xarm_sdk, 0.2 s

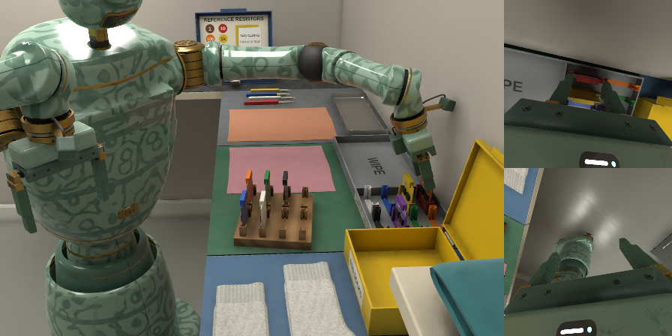R 417 -257 185, 0 0 -100, -2 -100 0, 110. L 699 380 77, 25 23 -94, 69 -72 0, 54. Base. Camera 1088 -557 595, -61 65 -46, 73 68 -2
right.set_servo_cartesian([416.9, -257.3, 185.1, -179.8, 0.0, -1.0])
right.set_gripper_position(850)
left.set_servo_cartesian([699.2, 380.4, 77.2, 179.8, -19.9, 43.7])
left.set_gripper_position(416)
base.move(0.0, 0.0, 0.0)

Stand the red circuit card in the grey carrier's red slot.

right.set_servo_cartesian([416.9, -257.3, 185.2, -179.8, 0.0, -1.0])
left.set_servo_cartesian([698.6, 380.9, 77.8, 179.8, -19.7, 43.7])
base.move(0.0, 0.1, 0.0)
